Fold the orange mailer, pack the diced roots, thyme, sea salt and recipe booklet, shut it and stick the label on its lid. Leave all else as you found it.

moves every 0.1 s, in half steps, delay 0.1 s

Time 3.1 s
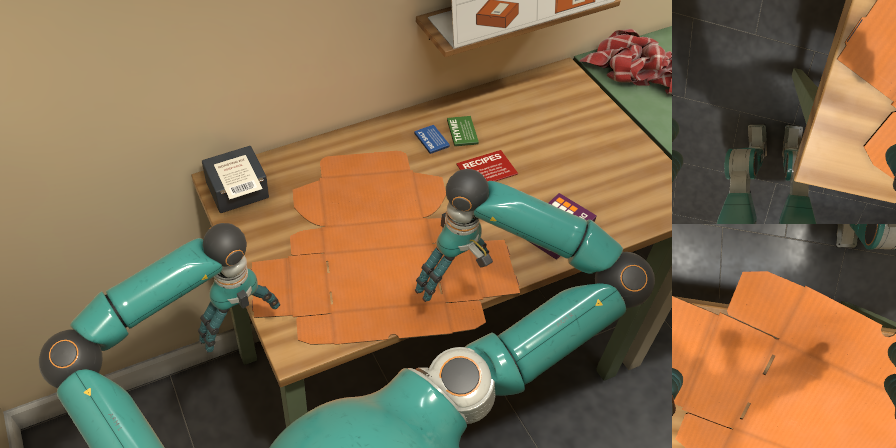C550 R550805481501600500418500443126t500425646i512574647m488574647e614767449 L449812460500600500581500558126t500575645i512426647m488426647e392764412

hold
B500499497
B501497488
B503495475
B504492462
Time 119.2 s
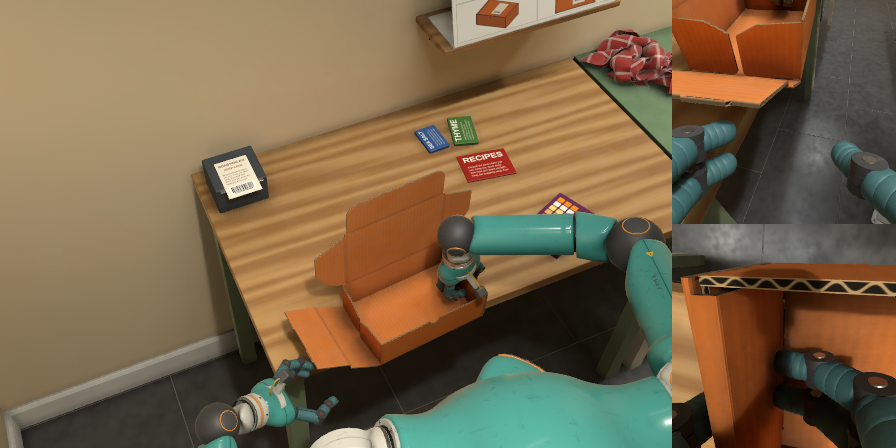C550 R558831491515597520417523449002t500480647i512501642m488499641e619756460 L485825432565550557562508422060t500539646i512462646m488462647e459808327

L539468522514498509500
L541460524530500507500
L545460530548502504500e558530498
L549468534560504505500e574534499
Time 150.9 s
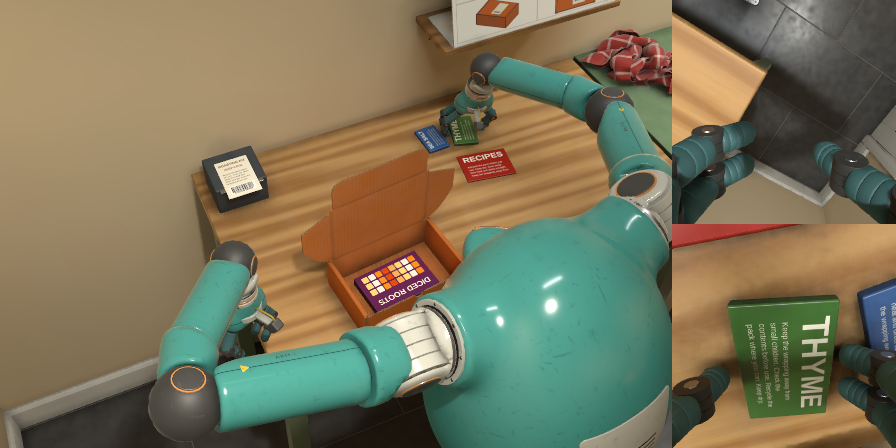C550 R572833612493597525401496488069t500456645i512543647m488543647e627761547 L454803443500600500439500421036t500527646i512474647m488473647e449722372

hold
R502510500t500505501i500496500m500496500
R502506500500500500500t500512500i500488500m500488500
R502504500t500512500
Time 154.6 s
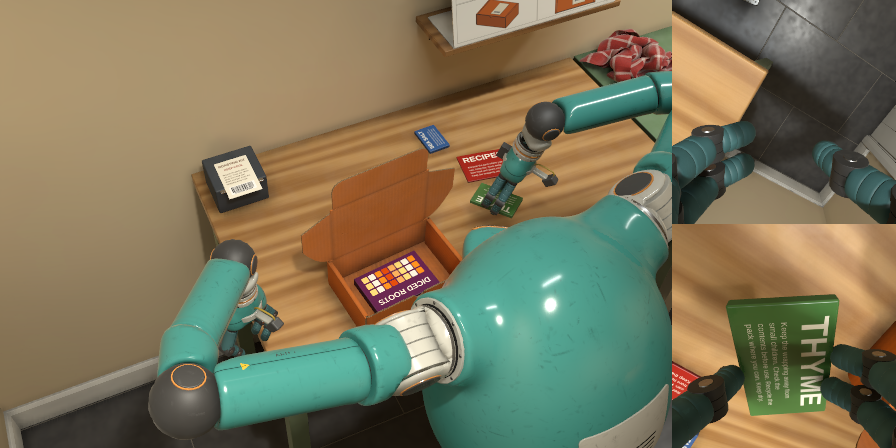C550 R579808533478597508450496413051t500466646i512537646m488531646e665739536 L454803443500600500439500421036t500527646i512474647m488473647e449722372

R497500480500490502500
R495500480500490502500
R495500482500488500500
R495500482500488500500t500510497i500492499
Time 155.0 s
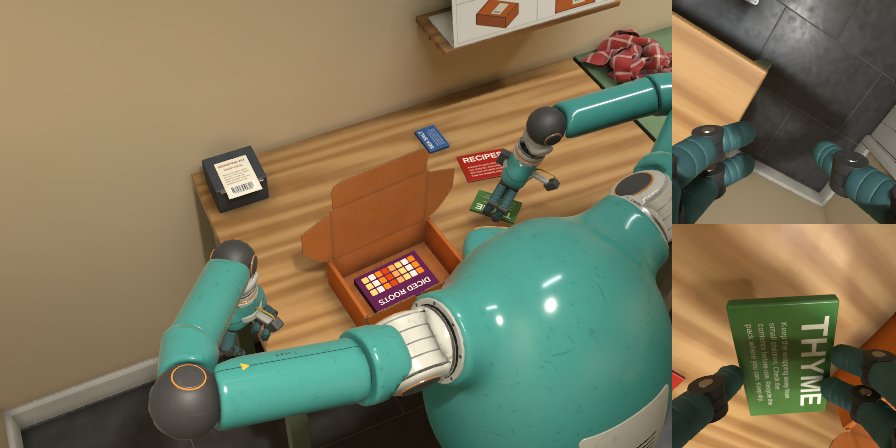C550 R578808529476597506458496410051t500466646i512537646m488531646e665740536 L454803443500600500439500421036t500527646i512474647m488473647e449722372

R491500476502486500500e492548504
R491500474502486500500e494604498
R491500474500484500500e486642489
R470500461498472500500e452636496
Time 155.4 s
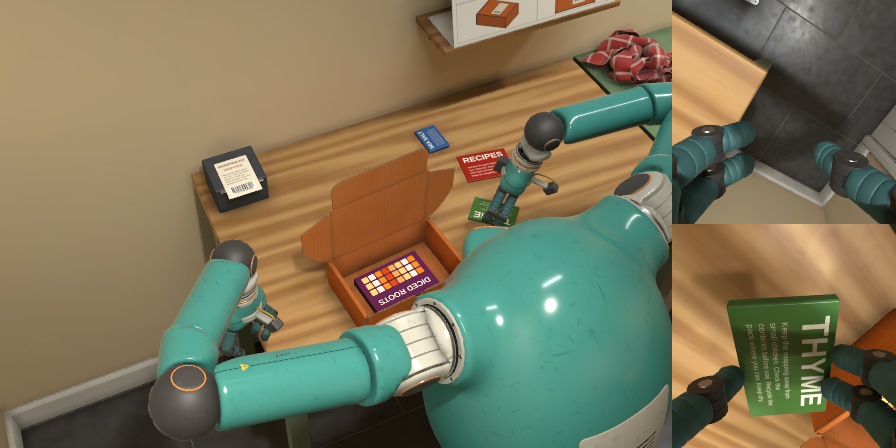C550 R576807524476597505467496406051t500466645i512537646m488531646e663750537 L454803443500600500439500421036t500527646i512474647m488473647e449722372

R448500444500458500500e416592513
R425500435502448500500e389554527
R403504434502438500500e363536528
R387506437500432498500e347528520
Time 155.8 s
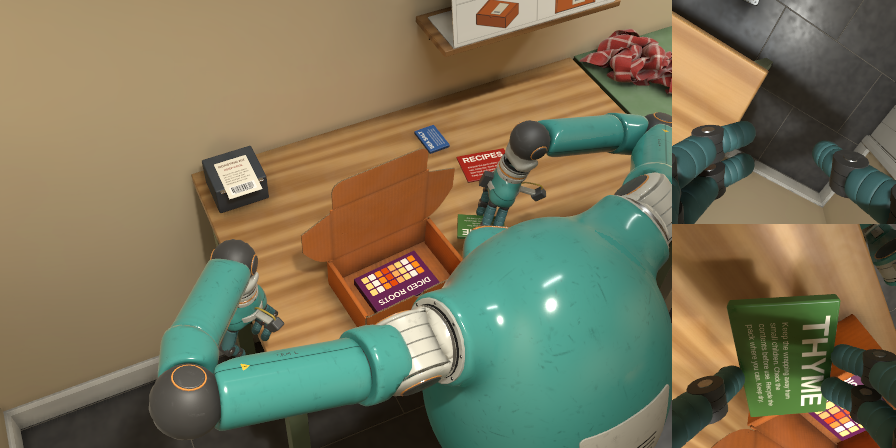C550 R566807513475597498495496400051t500466645i512537646m488532646e647772539 L455803443500600500439500421036t500527646i512474647m488473647e449722372

R384510443500432500500
R400522454500442502500
R433548477500462502500
R466566495498484502500
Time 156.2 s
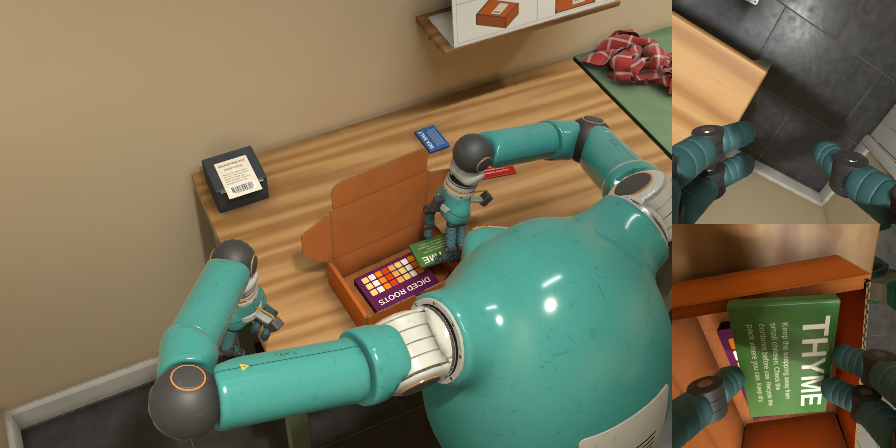C550 R542810501480597486542496409051t500466645i512537646m488532646e617776542 L454803443500600499439500421036t500527646i512474647m488473647e449722372

R488574502498496502500
R498564502
R500544502
R500522502
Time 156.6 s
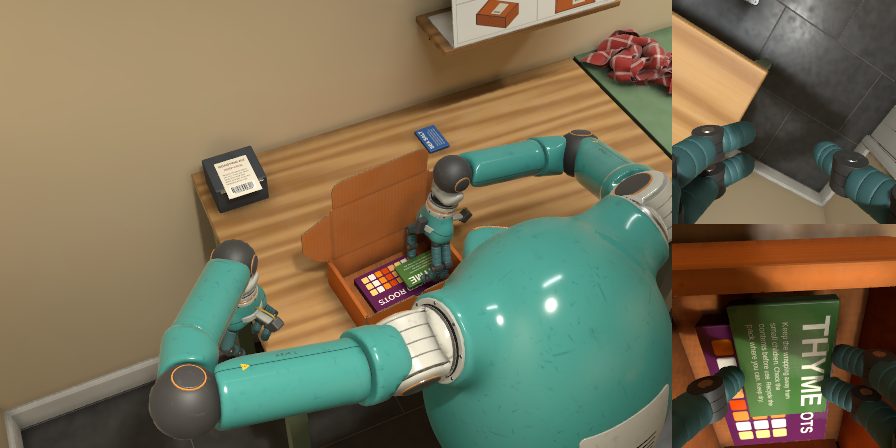C550 R538825501481597484549495413051t500466645i512537646m488532646e616783538 L455803443500600500439500421036t500527646i512474647m488473647e449722372

R500508500
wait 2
Rt500506500i500495500m500497500
Rt500501500i500499500m500499500
Rt500499500i500501500m500501500
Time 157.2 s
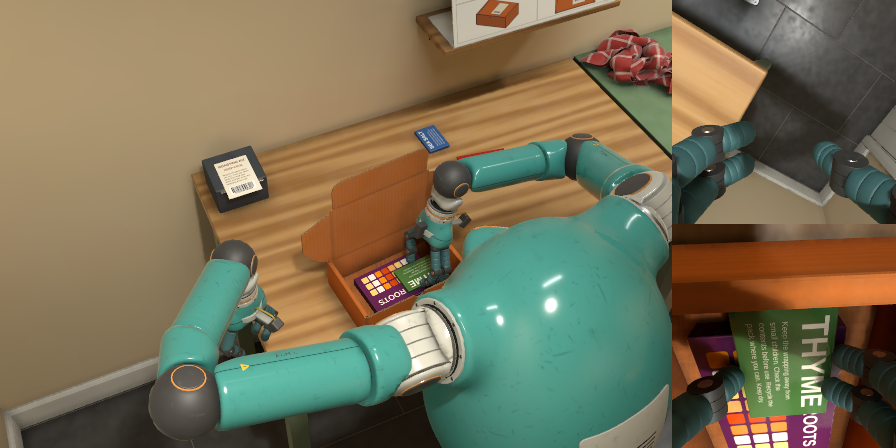C550 R537827501480597484549495413052t500465645i512538647m488532646e617784538 L455803443500600500439500421036t500527646i512474647m488473647e449722372

Rt500498500i500503500m500503500
Rt500497500i500504500m500505500
Rt500493500i500507500m500510500
Rt500490500i500508500m500512501
Rt500490500m500512501
Rt500490500i500500501m500505500
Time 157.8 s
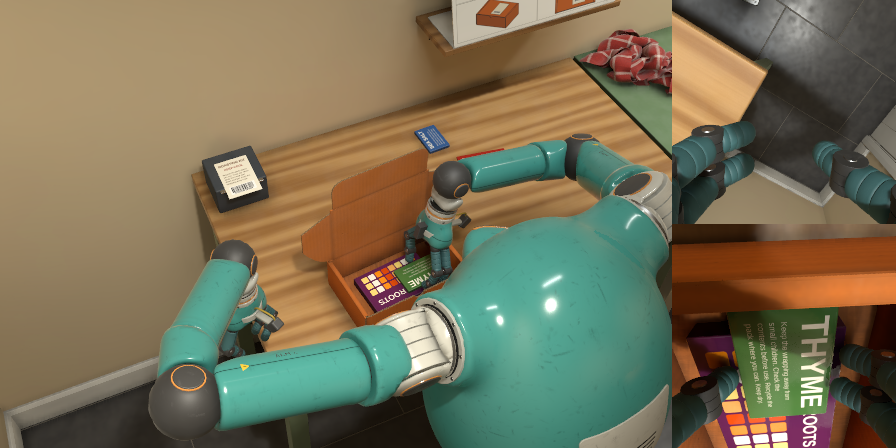C550 R537827501480597484549496413063t500461645i512544646m488540646e617784538 L455803443500600500439500421036t500527646i512474647m488473647e449722372

Ri500497500m500501500
Rt500494501m500498500
Rt500496501
R500498502t500498501
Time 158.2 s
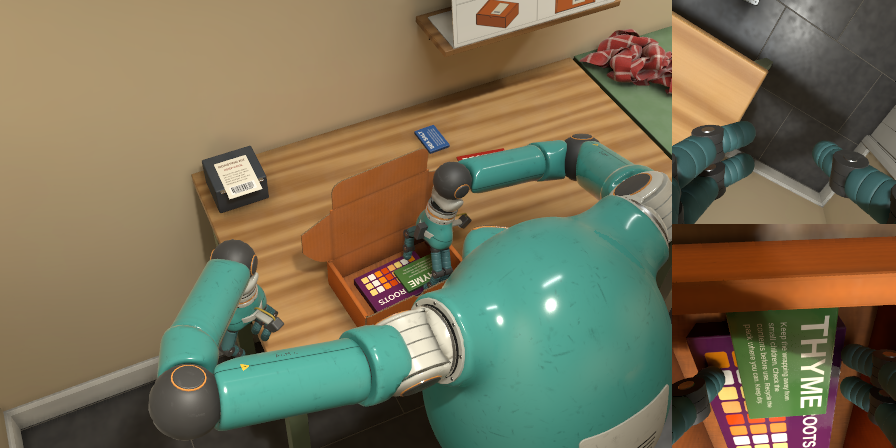C550 R537827501480597484549496413074t500453645i512544647m488544646e617784538 L455803443500600500439500421036t500527646i512474647m488473647e449722372

R500488502
R500468502t500501500
R502442500t500504500
R502426500504500494500
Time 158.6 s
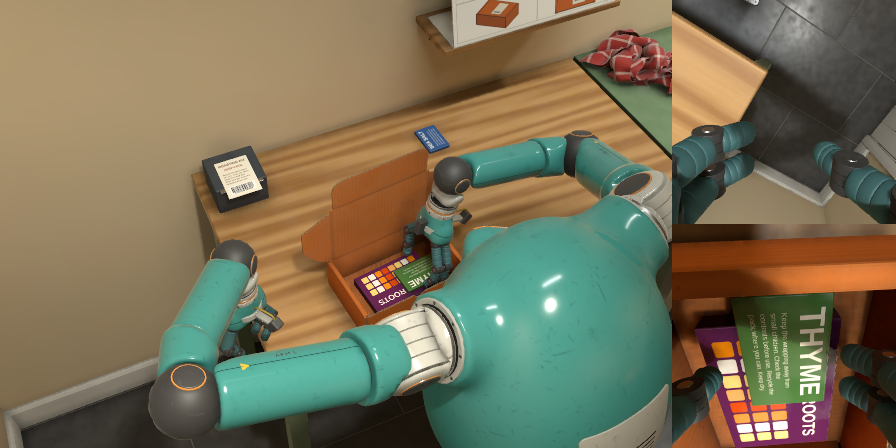C550 R537823501480597484549496413074t500452646i512544646m488543647e616782539 L454803443500600500439500421036t500527646i512474647m488473647e449722372

R498430498515498483500t500503500
R504446500519502475500t500502500e431432517
R526472509511516482500e479430523
R559488526505532488500e541444526
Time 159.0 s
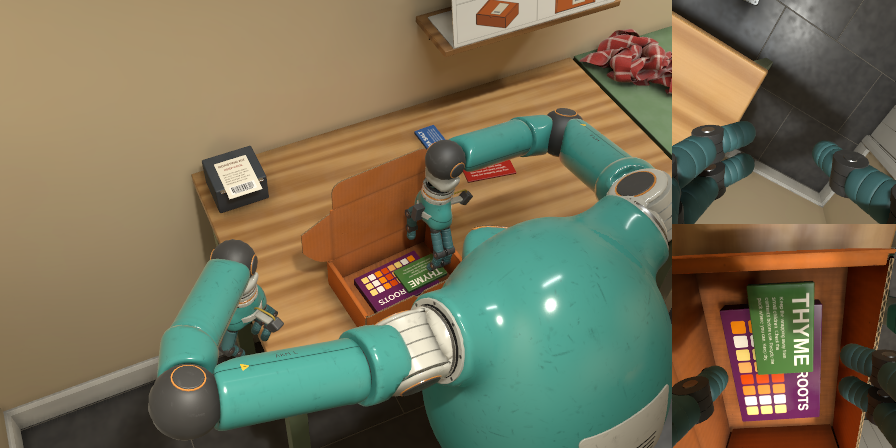C550 R538810501490599492548498413071t500455646i512544646m488543647e606771542 L454803443500600500439500421036t500527646i512474647m488473647e449722372

R596494540504548490500e587464522
R616492553504562490500
R623494565504568490500
R611496579502568492500
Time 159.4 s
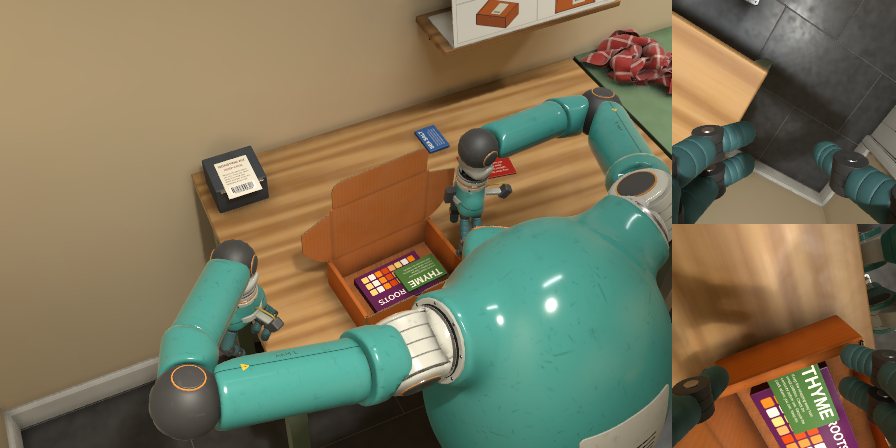C550 R560808510497600499510499400070t500456646i512544646m488543647e622762547 L455803443500600500439500421036t500527646i512474647m488473647e449722372

R594498598500570496500
R565500613500568498500
R529500627500568500500
R496502634502568502500
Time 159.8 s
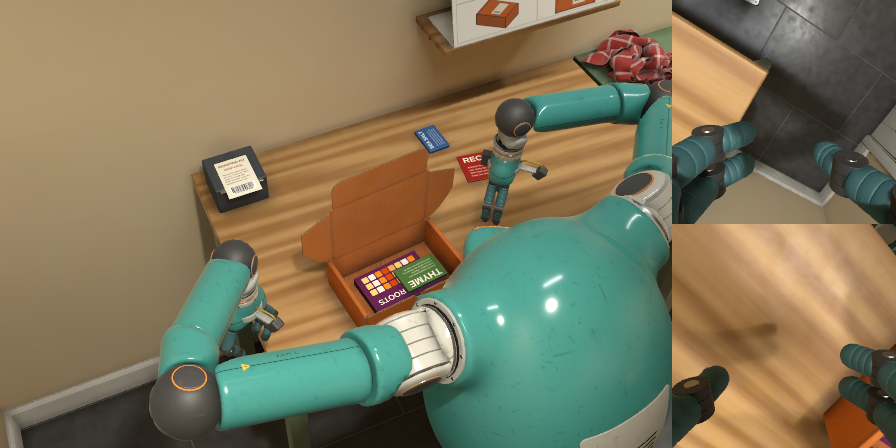C550 R578807532500600500459500409070t500456646i512544646m488543647e650754543 L455803443500600500439500421036t500527646i512474647m488473647e449722372

R470508635506564506500
R453514632510558512500
R443520628513554515500
R441524625513548517500e448536510
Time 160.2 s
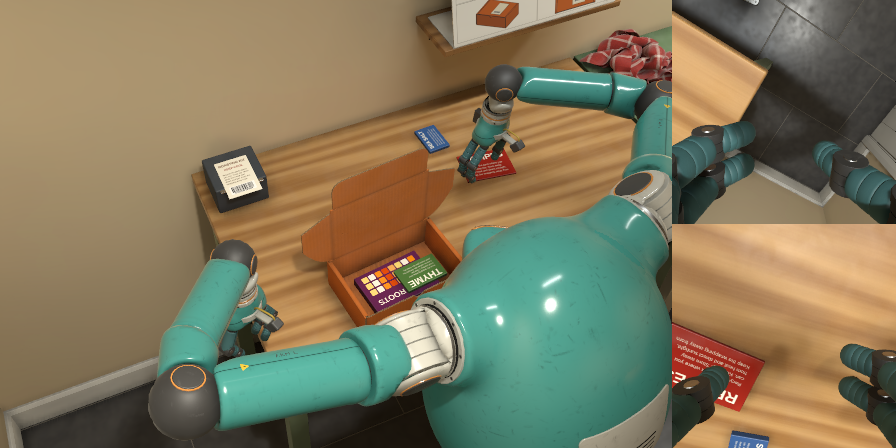C550 R572809561495600505423499437070t500456646i512544646m488543647e649754543 L454803443500600500439500421036t500527646i512474647m488473647e449722372

R443532610513534515500
R448540596512522511500
R452542586512510509500
R457542574510502508500
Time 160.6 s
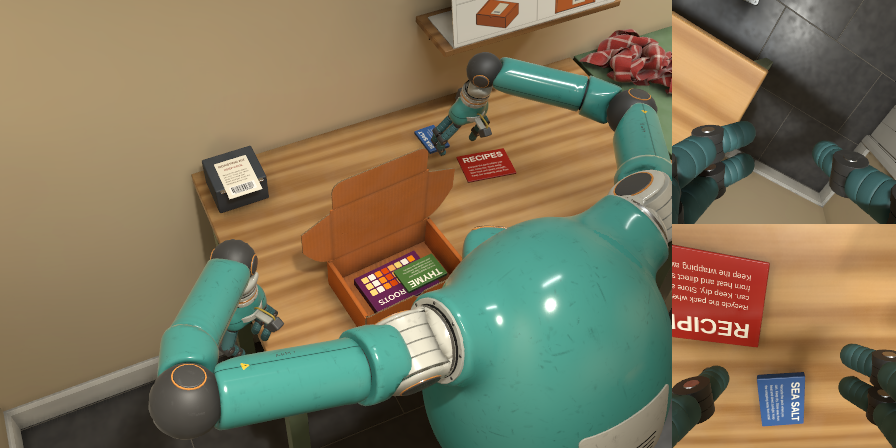C550 R562817585488598515410495457070t500456646i512544646m488543647e638761545 L454803443500600500439500421036t500527646i512474647m488473647e449722372

R468534551508498504500
R477520531506498502500
R487508515504498502500
hold
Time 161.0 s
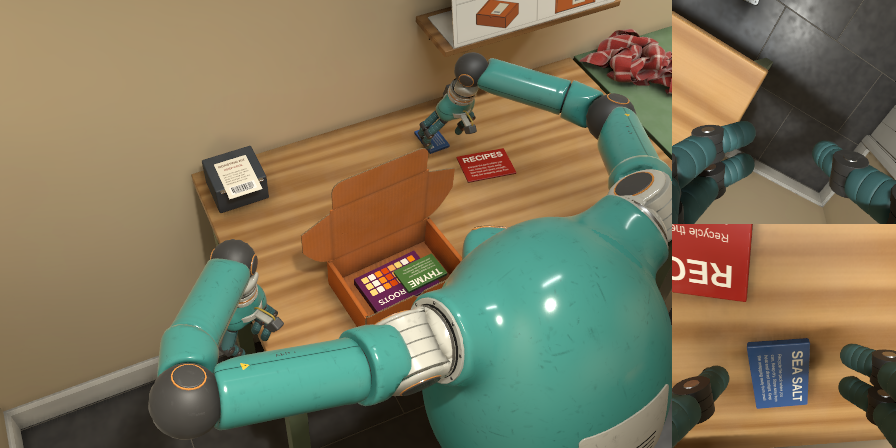C550 R556822595485597519410495456070t500456646i512544646m488543647e629765546 L454803443500600500439500421036t500527646i512474647m488473647e449722372

hold
hold
hold
R500502498
hold
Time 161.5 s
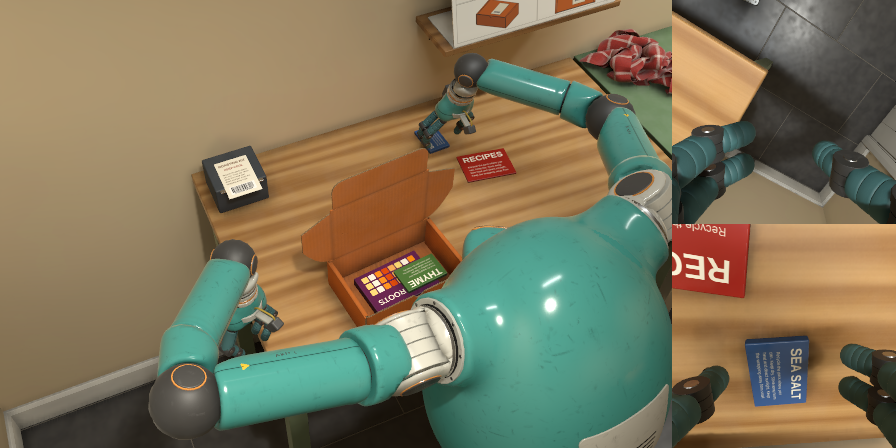C550 R556823595485597520410495456070t500456646i512544646m488543647e629765546 L454803443500600500439500421036t500527646i512474647m488473647e449722372

R498500498
hold
hold
R500500500
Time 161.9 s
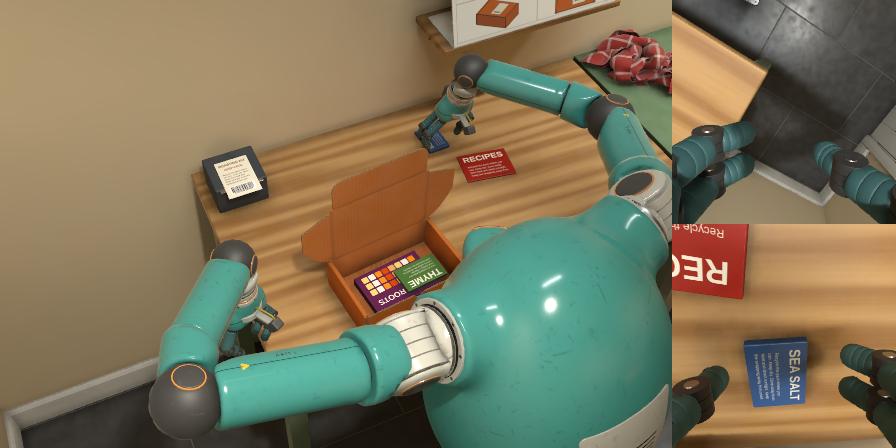C550 R556823595485597520410495456070t500456646i512544646m488543647e629765546 L454803443500600500439500421036t500527646i512474647m488473647e449722372

R498506506
R491518522
R484530537
R482540541502502498500
R483542533
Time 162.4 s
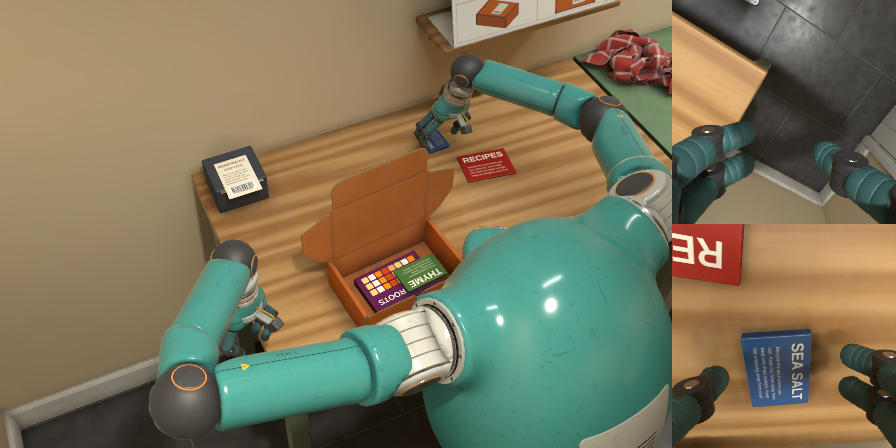C550 R554826599485597519410495456070t500456646i512544646m488543647e624766546 L455803443500600500439500421036t500527646i512474647m488473647e449722372

R491536518
R498524508
hold
R500510500
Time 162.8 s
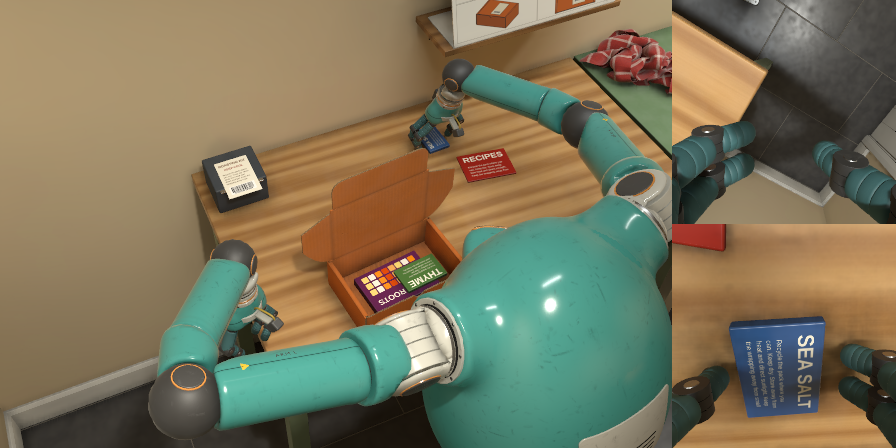C550 R552833604486597520410496457070t500456646i512544646m488543647e617768545 L454803443500600500439500421036t500527646i512474647m488473647e449722372

hold
hold
R502506500t500507500i500493500m500493500
Rt500512500i500488500m500488500
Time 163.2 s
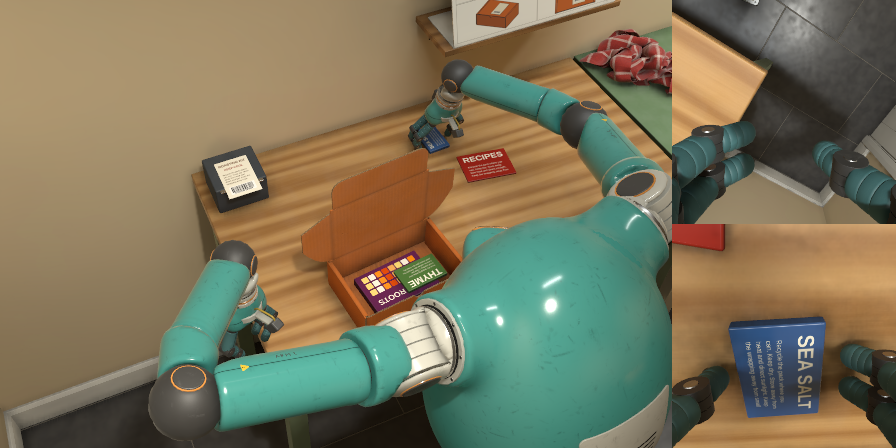C550 R552833604487597521410497457070t500456645i512543646m488543647e617768545 L455803443500600500439500421036t500527646i512474647m488473647e449722372

R500504500i500488500m500488500
Rt500512500i500488500m500488500
R500504498t500512500i500488500m500488500
Rt500501500i500499500m500499500
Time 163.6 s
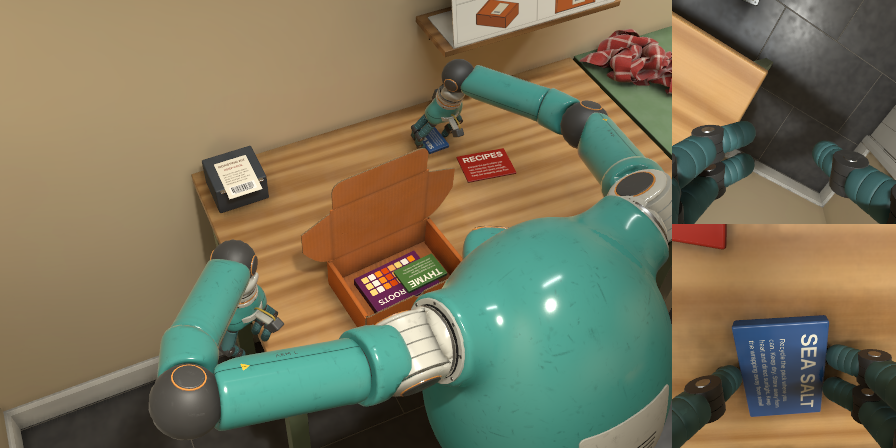C550 R552833604486597521410497457051t500465646i512534647m488531647e617768545 L455803443500600500439500421036t500527646i512474647m488473647e449722372

Rt500504499i500497499m500500499
Rt500508498i500495499m500499499
R502502500t500509498i500493498m500497499
R500496498t500510498i500491498m500495499
R500490498
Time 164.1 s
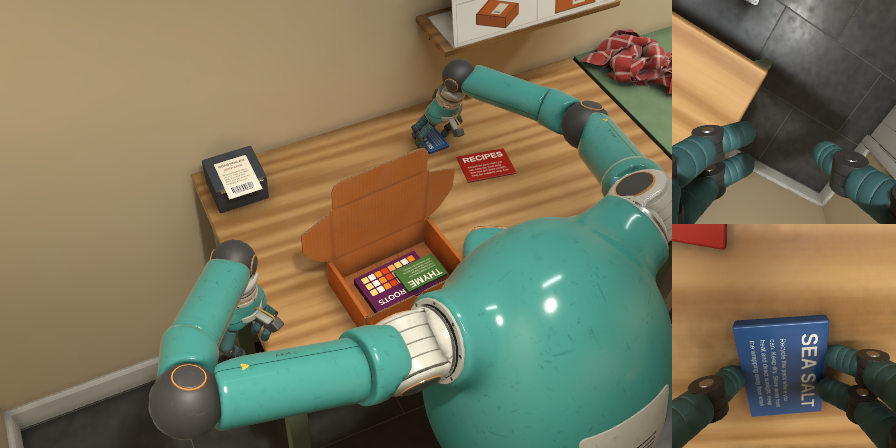C550 R552833604486597521410496457047t500466645i512534647m488528646e617768545 L454803443500600500439500421036t500527646i512474647m488473647e449722372

R502482496
R506472490
R509464482
R520454463
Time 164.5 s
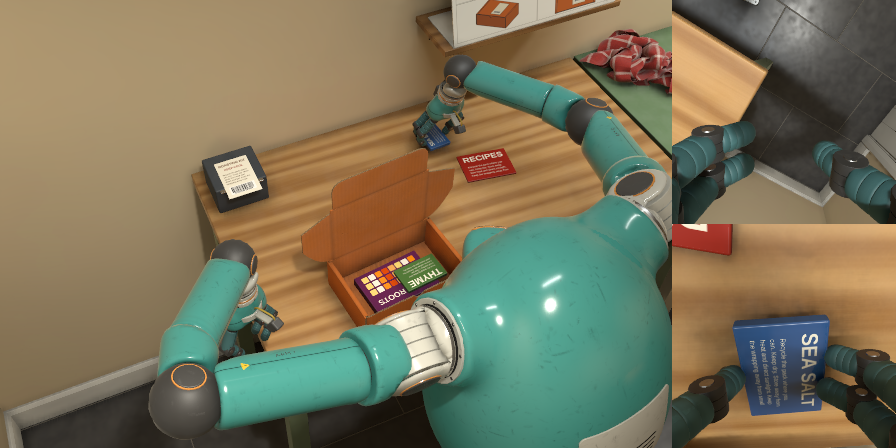C550 R553828603486597521410496457047t500467645i512533646m488528646e619767545 L454803443500600500439500421036t500527646i512474647m488473647e449722372

R526454449
R520470463
R507490486
R500500498
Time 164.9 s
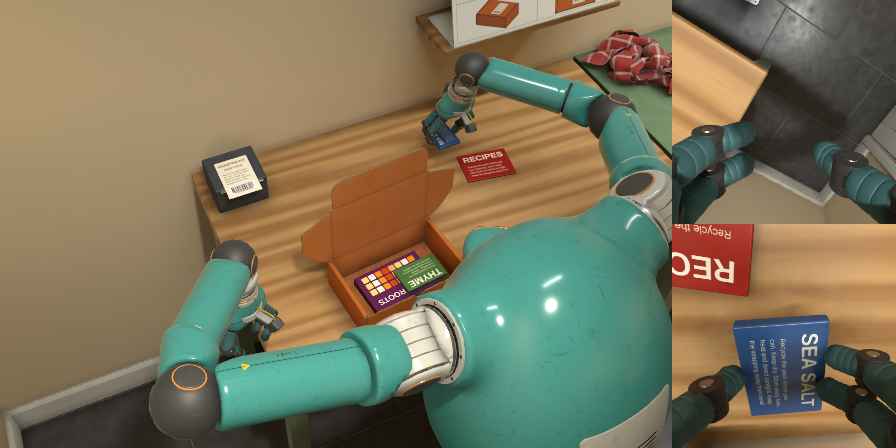C550 R557820595486597521410496457047t500467645i512533646m488528646e629764546 L455803443500600500439500421036t500527646i512474647m488473647e449722372

hold
R502498496
R511488478498500498500
R522476455496500496500e534482501
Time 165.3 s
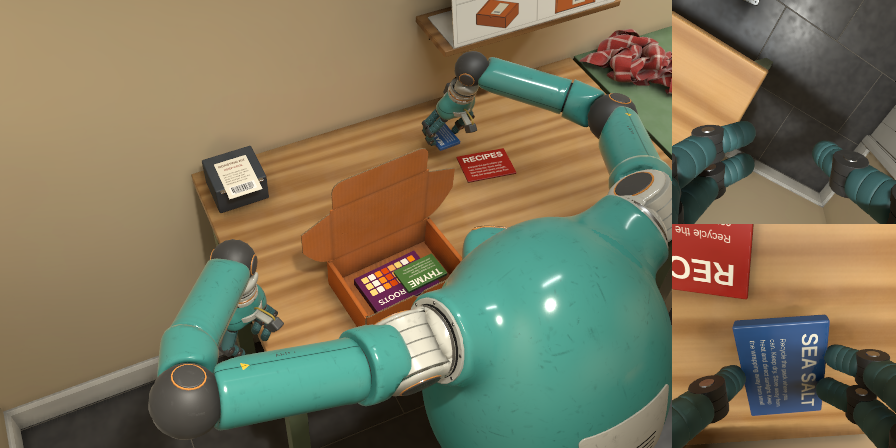C550 R557820594486597520410496457047t500467645i512533646m488528646e630764546 L454803443500600500439500421036t500527646i512474647m488473647e449722372

R537462426494496496500
R548454404492490494500
R554462392492478490500
R555474386489464486500
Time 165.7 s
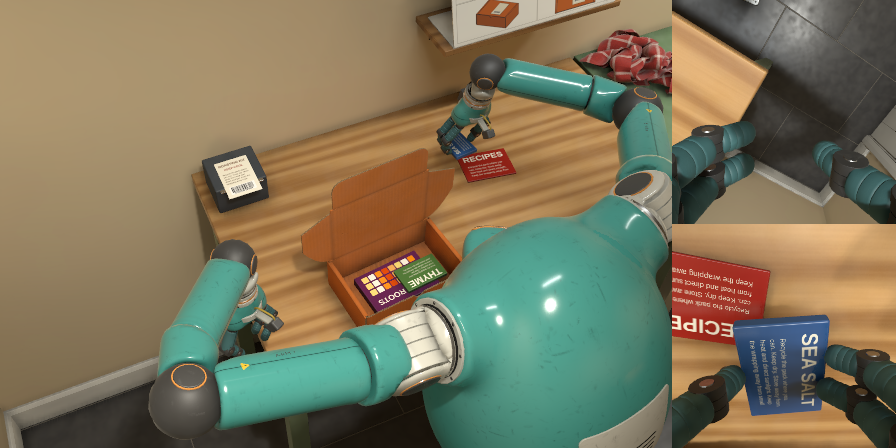C550 R565812576488598516412497452047t500467645i512533646m488528646e641760545 L454803443500600500439500421036t500527646i512474647m488473647e449722372

R555484384487456487500
R553484382490452488500
R545490378492450492500
R533494375494450494500
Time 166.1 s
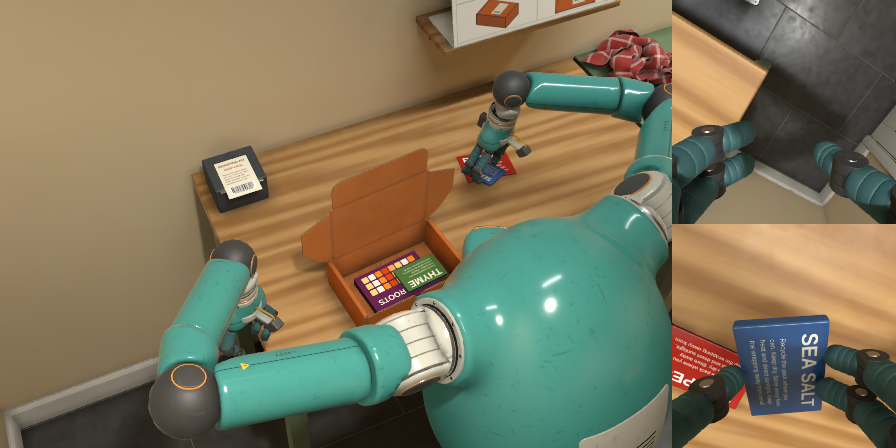C550 R575808554493599507429500430047t500467645i512533646m488528646e653755542 L454803443500600500439500421036t500527646i512474647m488473647e449722372

R513498375496450496500
R493500376496450498500
R459502388498450498500
R428502399498450500500
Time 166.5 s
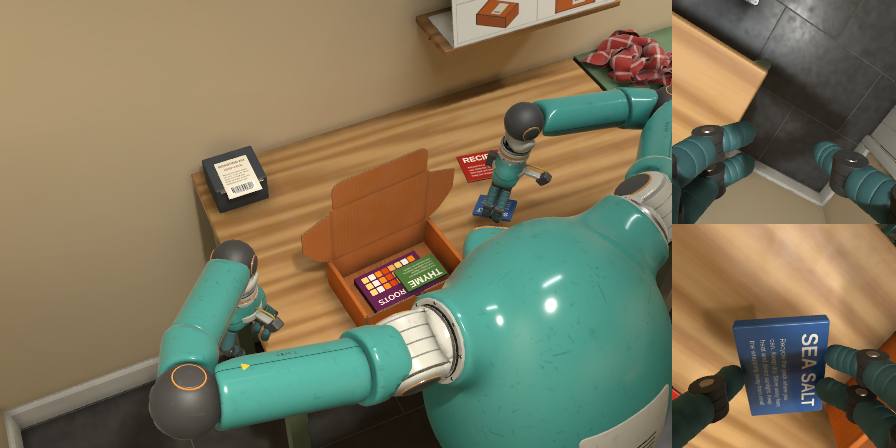C550 R577807524494600502463499407047t500467645i512533646m488528646e654756541 L455803443500600500439500421036t500527646i512474647m488473647e449722372

R404502412496450502500
R395502422494452506500
R391502432494452510500
R389502437493452512500
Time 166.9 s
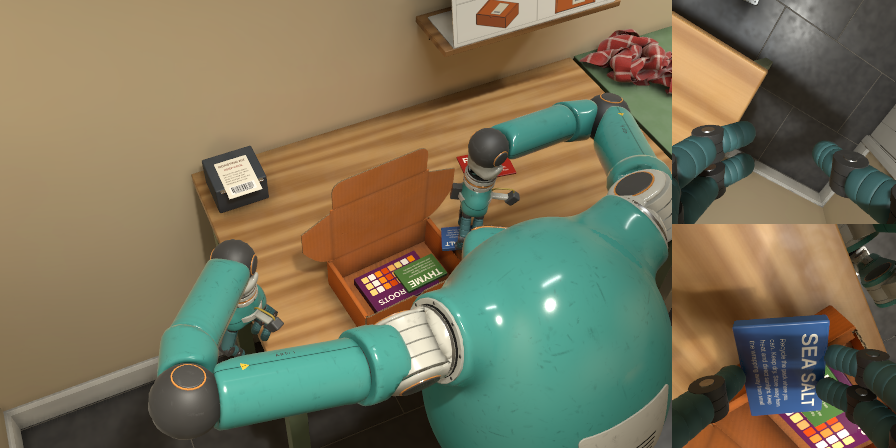C550 R556808507491600497499497400047t500467645i512533646m488528646e627765546 L454803443500600499439500421036t500527646i512474647m488473647e449722372

R385504439493452512500
R385506441495454514500
R392508444497456516500
R402518452497462514500
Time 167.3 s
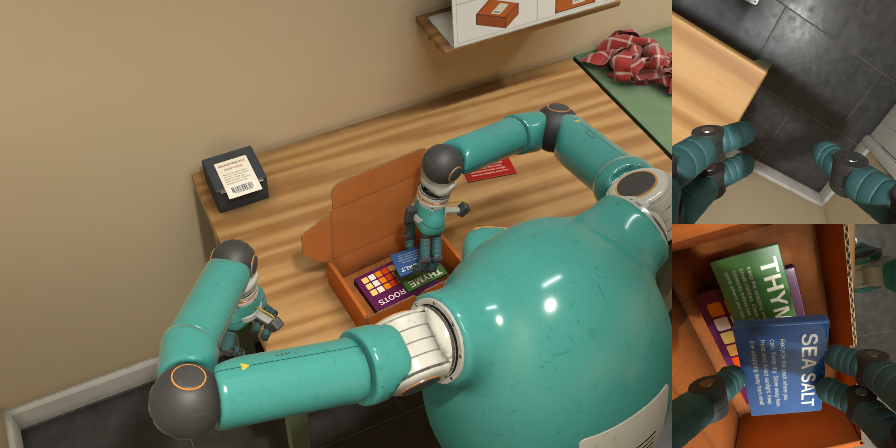C550 R531809494485598488534494406047t500467645i512533646m488528646e602768543 L454803443500600499439500421036t500527646i512474647m488473647e449722372

R433542471498474510500
R462564492500488506500
R486572501
R496564502
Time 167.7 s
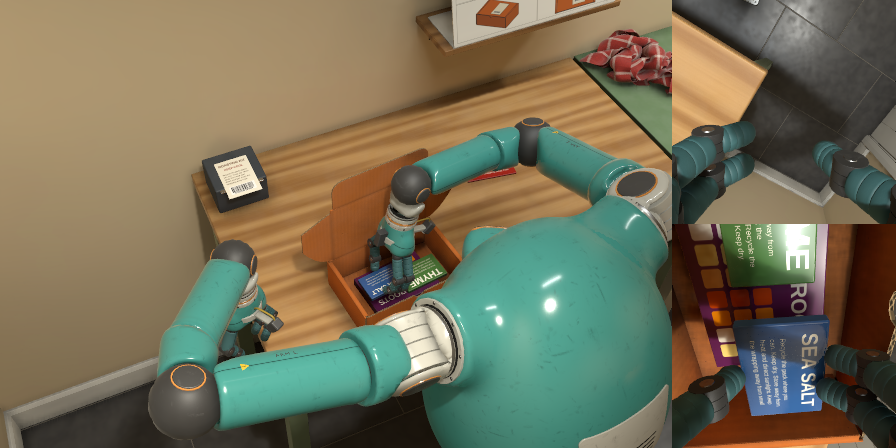C550 R518819489482597485549496413047t500467645i512533646m488528646e590772537 L454803443500600500439500421036t500527646i512474647m488473647e449722372

R500546502
R500526502
hold
R502504500t500510498i500491498m500497500
